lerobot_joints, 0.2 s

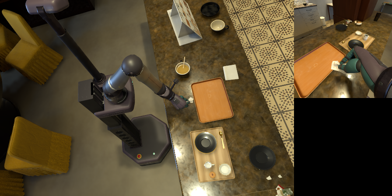R joints 21 37 13 132 32 -38 31, 492 -91 154, 47 25 -84, 39 -92 -5, 0, tips 16 38 126, 16 53 126, 6 45 64, -10 43 57, -22 42 52. Torso joints 973. Base. Camera 440 -691 1532, -14 44 -89, 97 -13 -21
{"j1.pos": 20.8, "j2.pos": 37.3, "j3.pos": 12.6, "j4.pos": 131.7, "j5.pos": 31.6, "j6.pos": -37.9, "j7.pos": 31.0, "grip.pos": 0, "thumb_x.pos": 16.5, "thumb_y.pos": 37.7, "thumb_z.pos": 125.9, "index_x.pos": 16.3, "index_y.pos": 53.1, "index_z.pos": 126.1, "middle_x.pos": 6.2, "middle_y.pos": 44.8, "middle_z.pos": 64.1, "ring_x.pos": -10.0, "ring_y.pos": 42.7, "ring_z.pos": 57.0, "little_x.pos": -21.9, "little_y.pos": 41.5, "little_z.pos": 51.7, "t1.pos": 972.7, "forward.pos": 0.0, "left.pos": 0.0, "turn_left.pos": 0.0}

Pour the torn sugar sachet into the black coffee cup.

{"j1.pos": 17.3, "j2.pos": 37.3, "j3.pos": 15.3, "j4.pos": 131.0, "j5.pos": 27.9, "j6.pos": -35.5, "j7.pos": 28.4, "grip.pos": 0, "thumb_x.pos": 15.6, "thumb_y.pos": 52.4, "thumb_z.pos": 120.9, "index_x.pos": 18.2, "index_y.pos": 40.4, "index_z.pos": 121.7, "middle_x.pos": 6.1, "middle_y.pos": 44.8, "middle_z.pos": 63.3, "ring_x.pos": -10.1, "ring_y.pos": 42.8, "ring_z.pos": 56.9, "little_x.pos": -21.9, "little_y.pos": 41.5, "little_z.pos": 50.8, "t1.pos": 972.7, "forward.pos": 0.0, "left.pos": -0.1, "turn_left.pos": 0.0}
